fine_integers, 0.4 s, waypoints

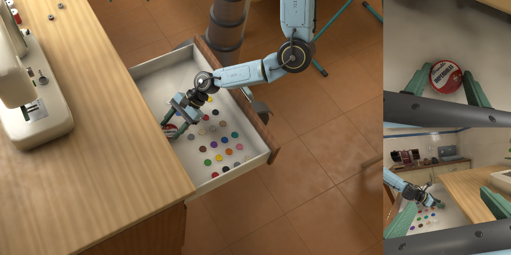R 379 -40 289, 29 96 -7, 95 -28 13, 110. L 422 329 25, 73 13 -67, 18 -98 0, 56. Camera 704 915 1177, -26 -42 -87, -88 48 4
37892,-4027,28881,-14269,-12192,-14731,11000,42160,32938,2483,-28012,-2492,-12344,5613

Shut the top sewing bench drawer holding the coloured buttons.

37950,-3992,28874,-14275,-12193,-14724,11000,41989,33019,1958,-28094,-2502,-12171,7213
